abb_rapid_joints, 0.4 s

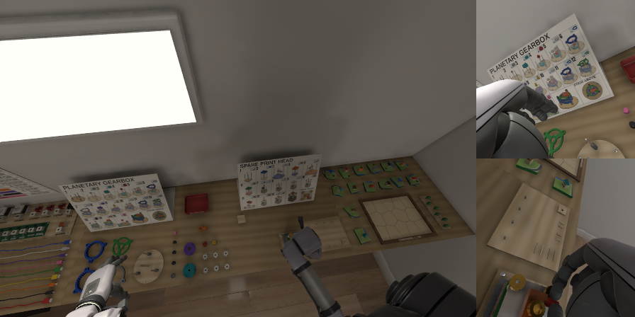R joints -34 -2 115 -18 -93 126, 156 -319 103, 15 23 -96, -56 -78 -28, 0, tips 16 36 108, 21 54 109, 5 45 64, -12 42 57, -28 39 52. L joints -19 19 133 11 -76 13, 369 319 271, 0 0 -100, -100 0 0, 96, tips 15 12 123, 26 -105 124, 5 -106 125, -16 -106 122, -40 -102 103. Torso joints 763. Base. Head -28 58. Camera 221 -32 961, 47 -25 -85, -47 -88 0
T_ROB_R: MoveAbsJ [-34.2,-1.9,114.6,-18.1,-93.2,125.5], vmax, fine, tool0;
T_ROB_R: g_MoveTo 0.0;
T_ROB_R: Set_thumb [15.8,36.0,108.4];
T_ROB_R: Set_index [21.5,53.9,109.3];
T_ROB_R: Set_middle [5.0,44.6,64.3];
T_ROB_R: Set_ring [-11.7,42.2,57.5];
T_ROB_R: Set_little [-27.5,39.3,52.0];
T_ROB_L: MoveAbsJ [-19.0,19.1,133.3,10.9,-76.0,13.4], vmax, fine, tool0;
T_ROB_L: g_MoveTo 96.0;
T_ROB_L: Set_thumb [15.0,12.0,123.1];
T_ROB_L: Set_index [25.9,-105.4,124.4];
T_ROB_L: Set_middle [5.0,-106.2,125.3];
T_ROB_L: Set_ring [-16.1,-106.3,121.7];
T_ROB_L: Set_little [-39.7,-102.0,103.2];
Set_torso [762.5];
Set_base [0.0,0.0,0.0];
Set_head [-28.0,58.0];

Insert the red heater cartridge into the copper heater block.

T_ROB_R: MoveAbsJ [-34.7,-1.6,114.7,-18.6,-91.8,122.3], vmax, fine, tool0;
T_ROB_R: g_MoveTo 0.4;
T_ROB_R: Set_thumb [16.6,39.4,107.2];
T_ROB_R: Set_index [21.5,49.1,105.9];
T_ROB_R: Set_middle [5.0,44.7,64.3];
T_ROB_R: Set_ring [-11.5,41.4,58.2];
T_ROB_R: Set_little [-27.1,38.6,52.6];
